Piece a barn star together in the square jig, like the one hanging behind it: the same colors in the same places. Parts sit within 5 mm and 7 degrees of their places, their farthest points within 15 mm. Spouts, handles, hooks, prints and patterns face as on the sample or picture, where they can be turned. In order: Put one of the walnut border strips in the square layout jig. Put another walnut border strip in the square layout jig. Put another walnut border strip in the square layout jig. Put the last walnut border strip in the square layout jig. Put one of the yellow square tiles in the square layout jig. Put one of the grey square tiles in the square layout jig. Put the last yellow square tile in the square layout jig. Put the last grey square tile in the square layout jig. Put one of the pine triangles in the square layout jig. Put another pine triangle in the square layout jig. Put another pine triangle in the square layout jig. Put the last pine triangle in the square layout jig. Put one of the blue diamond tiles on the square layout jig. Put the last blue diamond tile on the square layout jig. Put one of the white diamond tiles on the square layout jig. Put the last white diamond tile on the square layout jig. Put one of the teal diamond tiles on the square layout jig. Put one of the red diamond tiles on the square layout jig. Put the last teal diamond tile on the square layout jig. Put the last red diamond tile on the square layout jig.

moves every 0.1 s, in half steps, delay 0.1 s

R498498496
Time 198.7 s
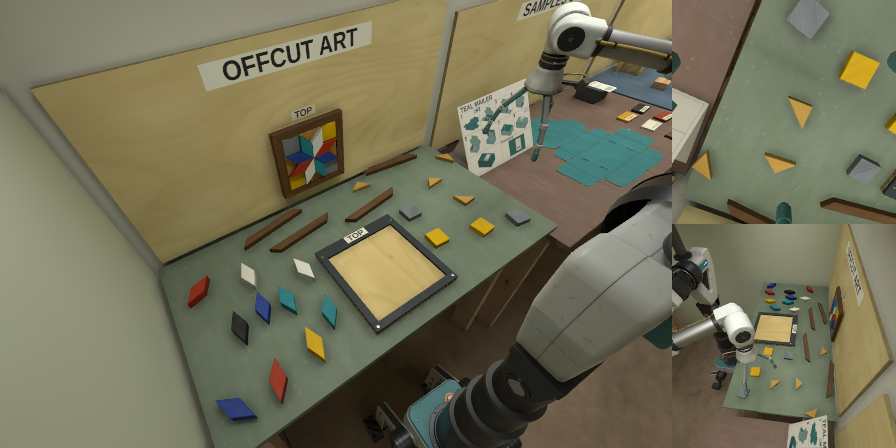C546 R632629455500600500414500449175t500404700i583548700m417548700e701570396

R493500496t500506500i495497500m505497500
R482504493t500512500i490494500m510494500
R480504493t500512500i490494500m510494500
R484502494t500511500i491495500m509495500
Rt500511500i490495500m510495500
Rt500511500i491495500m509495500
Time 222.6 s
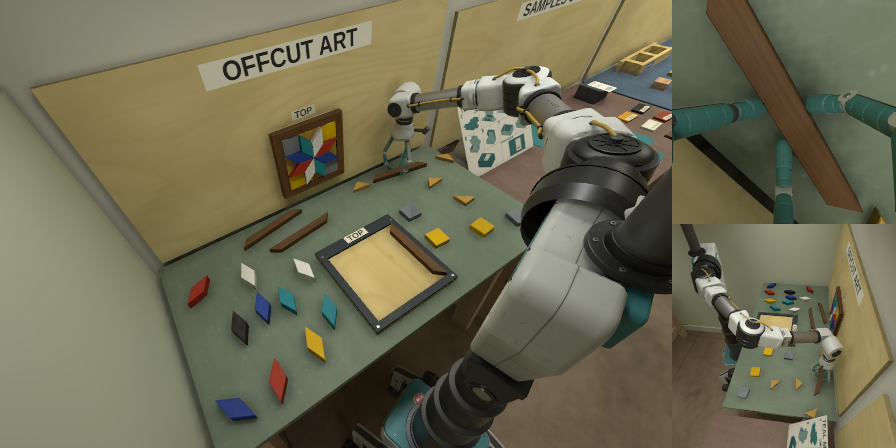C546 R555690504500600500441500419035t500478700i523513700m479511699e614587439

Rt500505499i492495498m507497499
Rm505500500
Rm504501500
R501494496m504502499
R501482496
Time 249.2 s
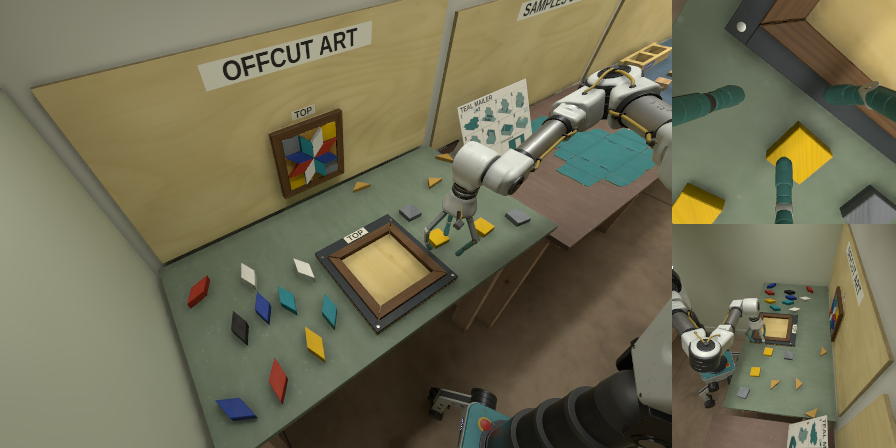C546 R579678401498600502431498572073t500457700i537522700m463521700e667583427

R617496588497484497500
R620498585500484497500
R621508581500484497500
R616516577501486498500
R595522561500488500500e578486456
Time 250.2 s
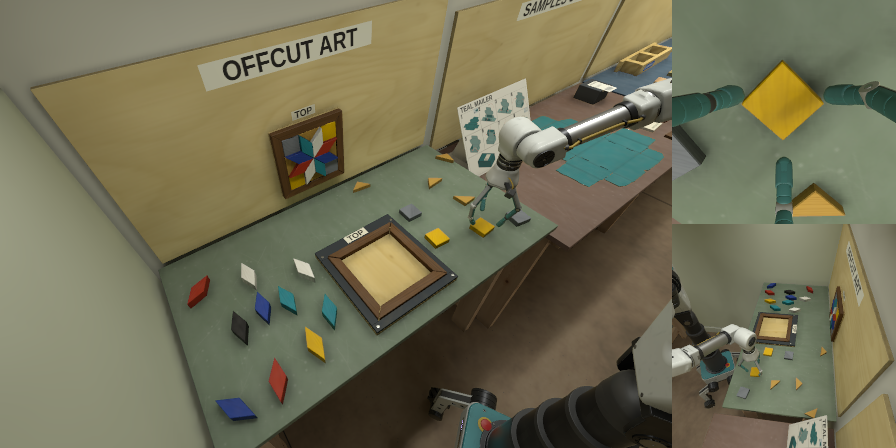C546 R613682426499600499421500561073t500457700i537522700m463521700e698575414

R500498497
hold
R500504497
R500516497
R500528497
R500536497
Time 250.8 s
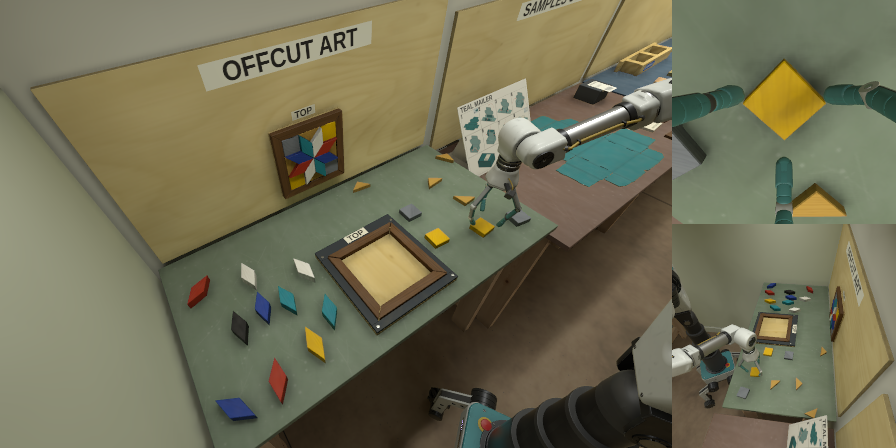C546 R613683426500600500421500561073t500457700i537522700m463521700e697576415

R500536497t500505500i496497500m504497500
R500530497
R500518497t500505500i496497500m505497500
R501508498t500505500i495498500m505498500
Rt500504499i496498499m504498499
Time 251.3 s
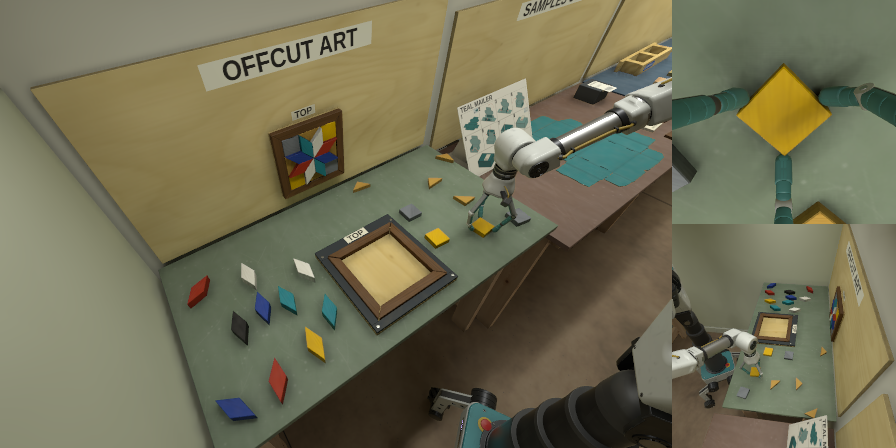C546 R613690426500600500421500561064t500462700i534519700m467519700e695576416

Rt500505499i493496499m507496499
hold
hold
hold
Ri494498499
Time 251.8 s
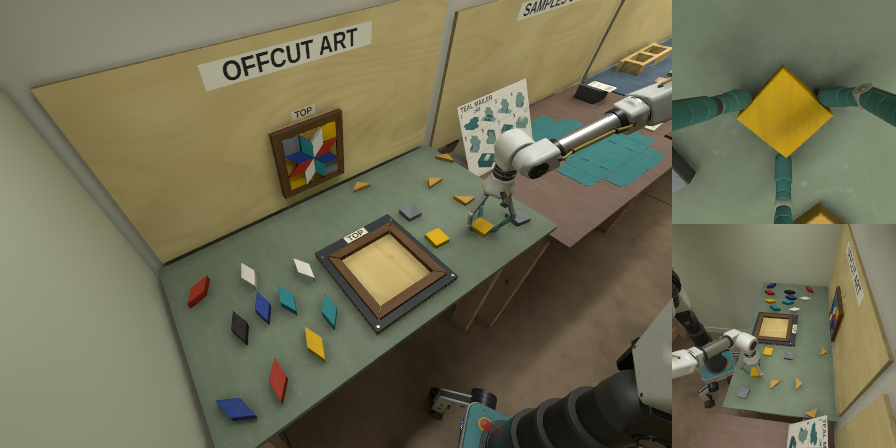C546 R613690426500600500421500561059t500465699i533517700m468517700e695576416

R500490497m506499499
R500474497
R494458495
R482446493
R462438486
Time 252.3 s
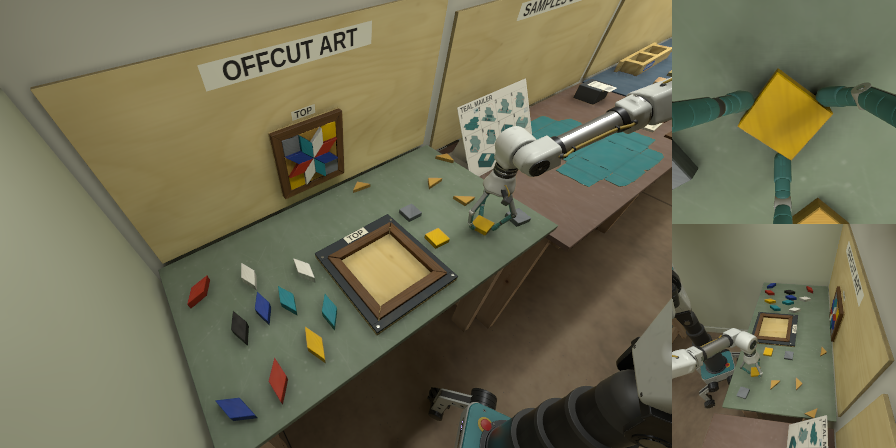C546 R613687426500600500421500561059t500466699i533517700m468517700e696576415

R432428481
R406434474500502500500
R386452467
R373472464500504500500i493499499
R367488461
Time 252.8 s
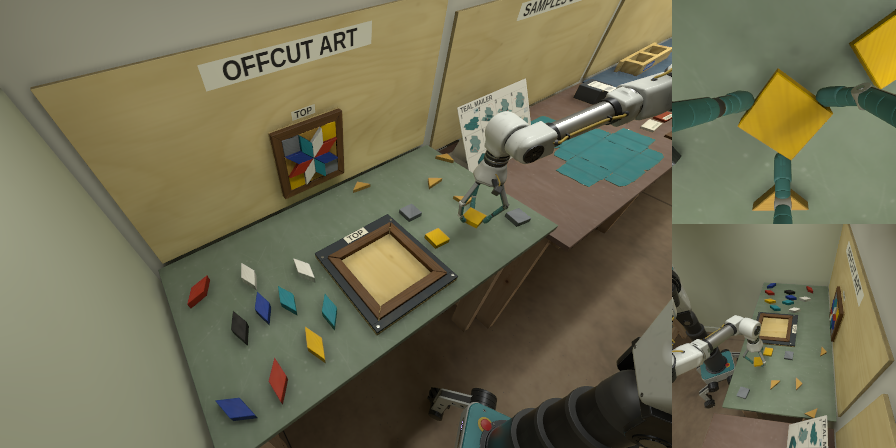C546 R600675423500600500421500561059t500466699i533517700m468517700e688577420

R365494463500504500500
R365498460e368520536
R367496461502504501500e367514528
R365496463i494498499
R365498463502504501500
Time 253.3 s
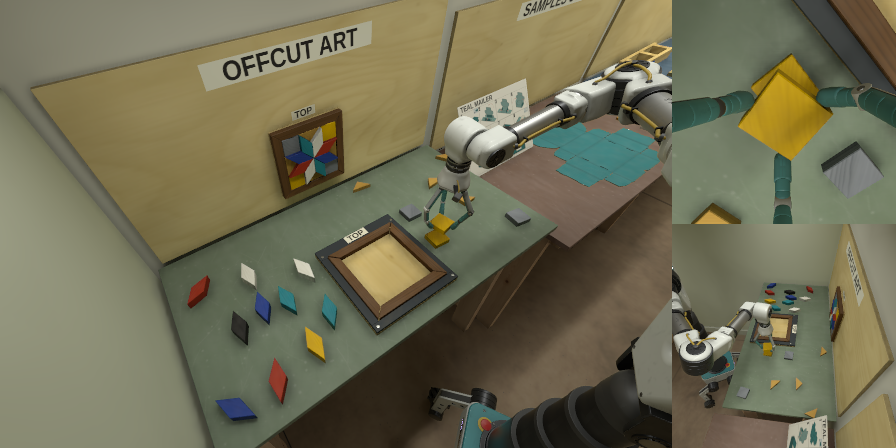C546 R570674415500600500423500563059t500466699i532518700m468517700e656583429

R367498461
R367506461499504502500
R371520462
R388530467e390520484
R416530475502502501500m507499499e418516485
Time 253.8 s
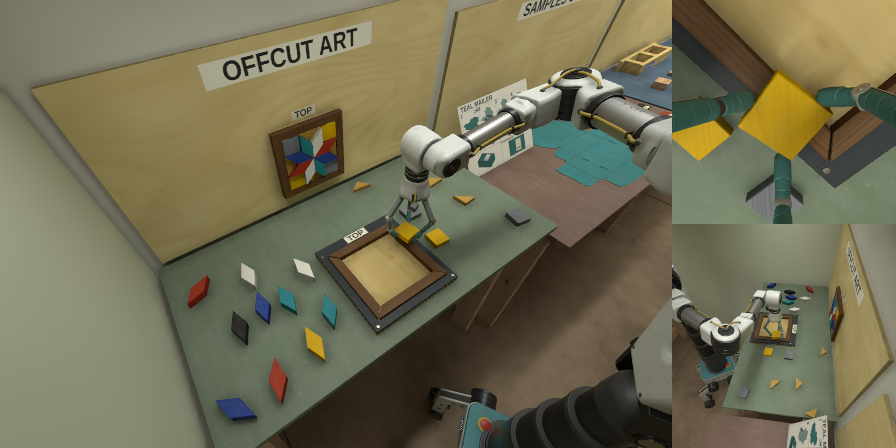C546 R546675408500600500424501565059t500466699i533518700m468517700e633585429

R448522484
R475512489
hold
Ri493499499
hold
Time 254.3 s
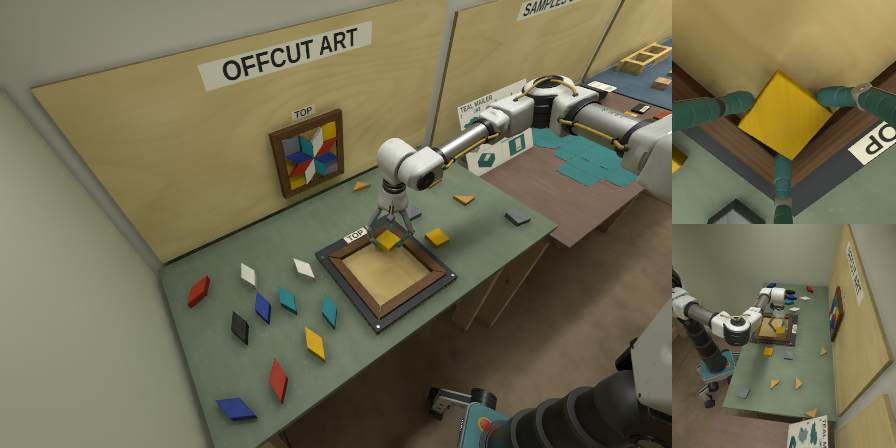C546 R534680405500600500425500566059t500466699i533517700m468518700e621588427

hold
R501496496499508502500
R502498491499516502500
R502508489499522502500
R501520487500522500500
R501528490500518500500
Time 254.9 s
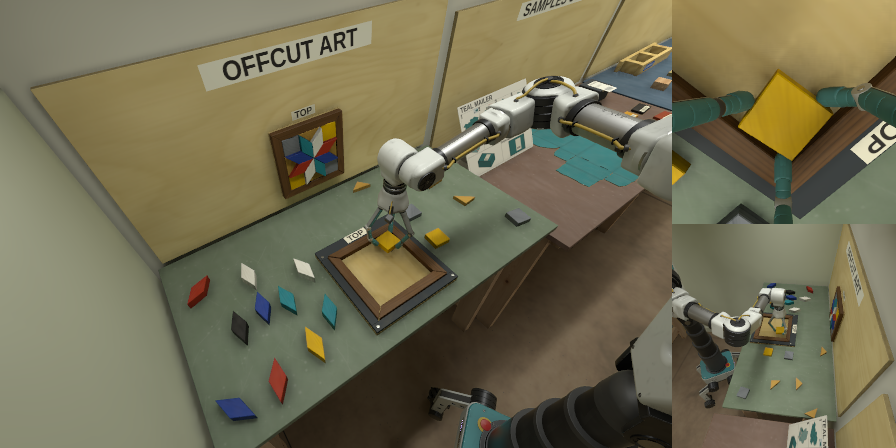C546 R534681404499600500429500571059t500466699i533518700m468518700e622588427

R499530492
R501526493
R501518496t500501500i495499499m505499499
Rt500501500i498500500m502500500
Rt500499500i501500500m499500500
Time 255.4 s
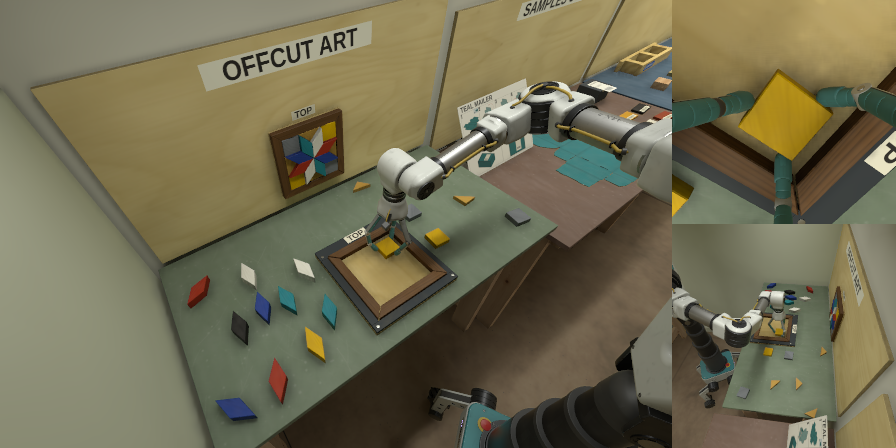C546 R534687403499600499435500576059t500466699i533518700m468518700e621591426

Rt500498500i501501500m499501500
Rt500497500i502501500m498501500
Rt500497500i502502500
Rt500495500i503502500m497502500
Ri501501500m498502500
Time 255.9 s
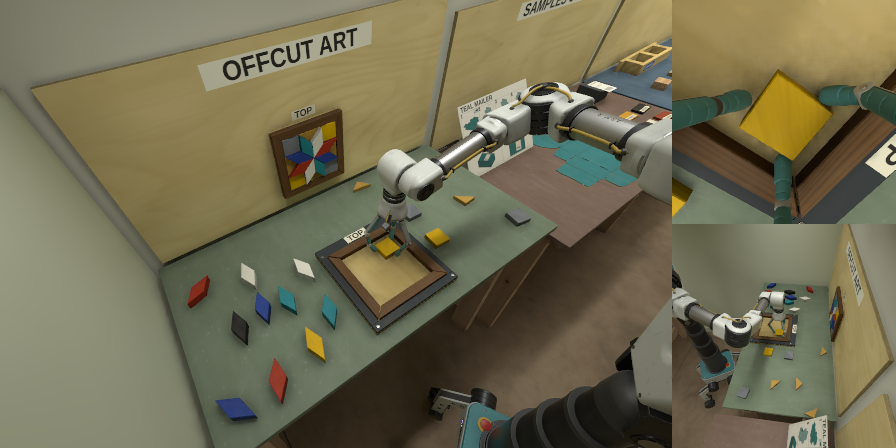C546 R534687403499600499435500576065t500463699i535519700m466519700e621591426

Ri500501500
hold
hold
R500496494510496498500
R498494493520490496500
R497494495528486492500
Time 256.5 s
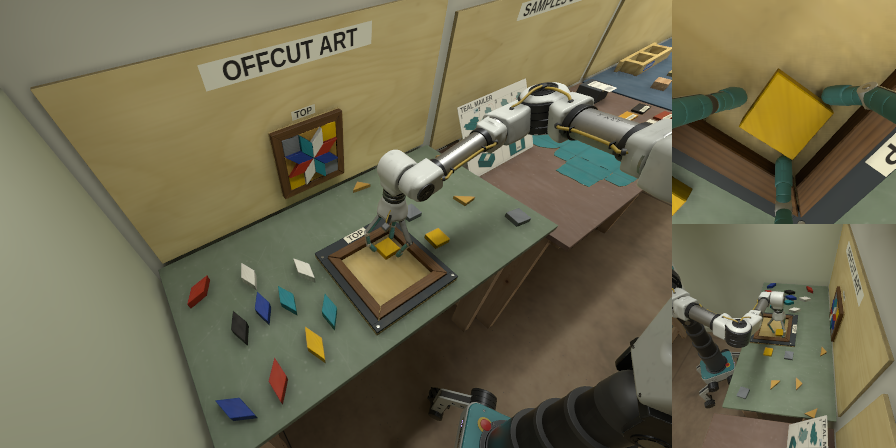C546 R534687403500600503434498575069t500460699i536521700m464520700e620591426

R497492500529484491500
R501492511530482489500e464494490
R504492522529482491500e474490493
R509496532522488493500
R511496536
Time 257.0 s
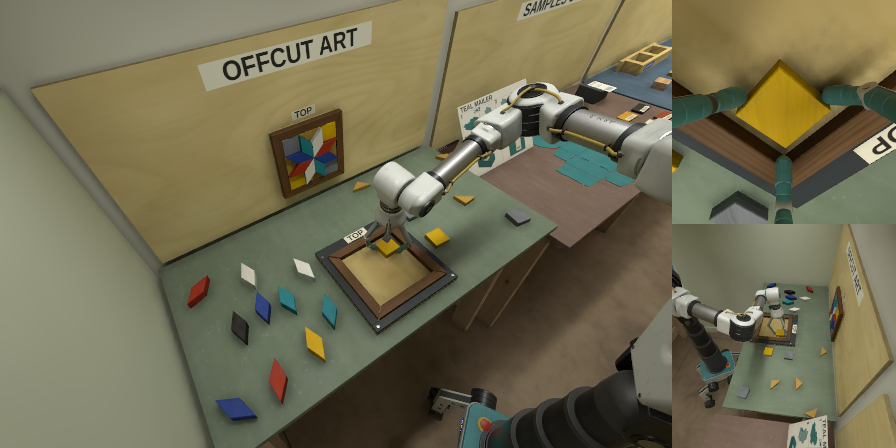C546 R535686407505597523425488565069t500459699i536521700m464520700e613590424

R511496533506498500500
R507498525
R505498512
hold
hold
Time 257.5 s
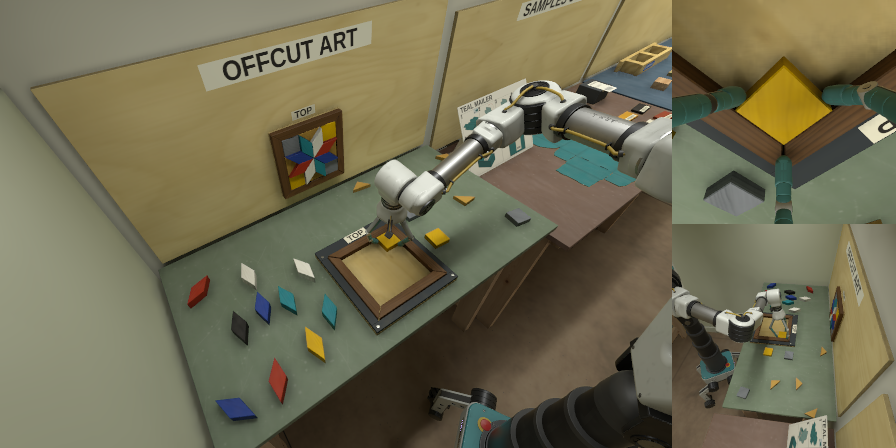C546 R536686412505597525424487564070t500458699i537521700m464520700e615590425

hold
R501494496
R499490492i499500500
R499476492
R502464494t500499501i500501500m498501500
R520454499500498500500i501501500
R541452504497496500500t500498500
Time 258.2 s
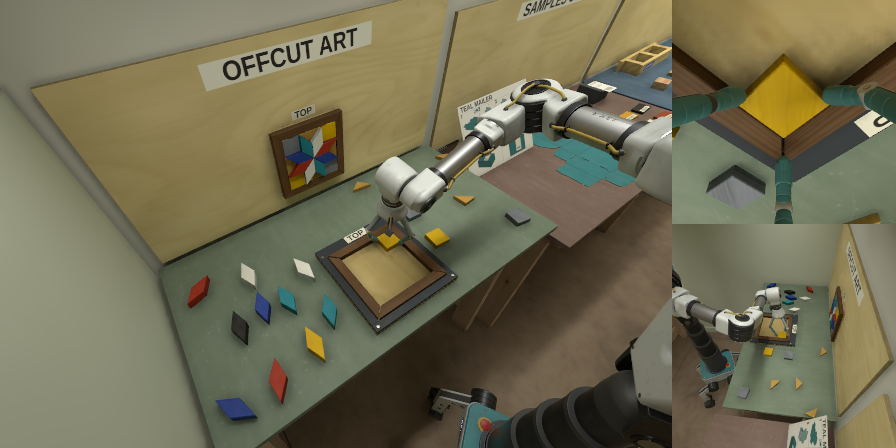C546 R536682412505597525424487564071t500458700i536521700m463521700e615589425

R576454513494494500500
R608458522493492502500
R632470525492490501500e652474523
R644482527492488501500
R647492526490486499500
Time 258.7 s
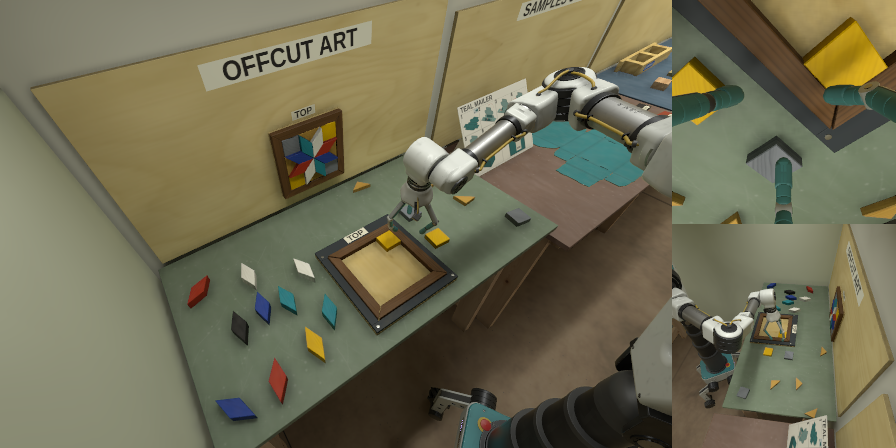C546 R556674416502598521421489560073t500457699i537522700m462521700e640584430

R647496526490486499500
R647498526490488499500
R647496526490488499500
R647496526490488499500
R647496526490488499500
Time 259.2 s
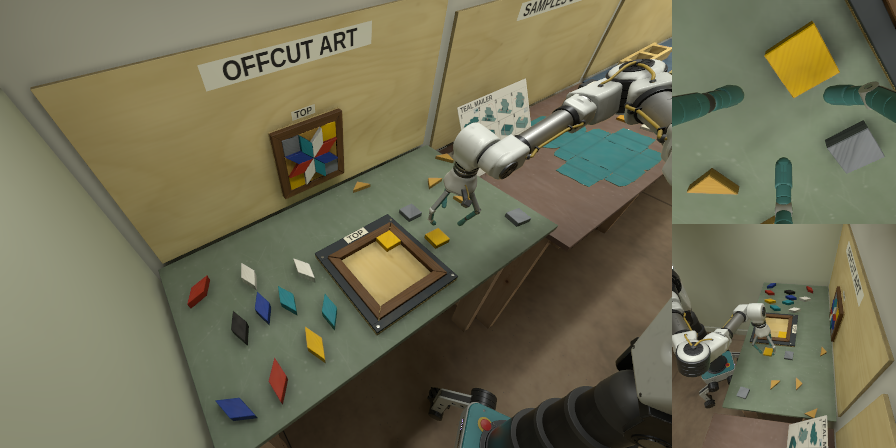C546 R583674422500599515416492554073t500457699i537522700m462521700e667581427

R647496529490488499500
R647498529490488499500e648478424
R645498528490486499500e637476415
R647498526490486499500e624480409
R647498526490486499500e614480405
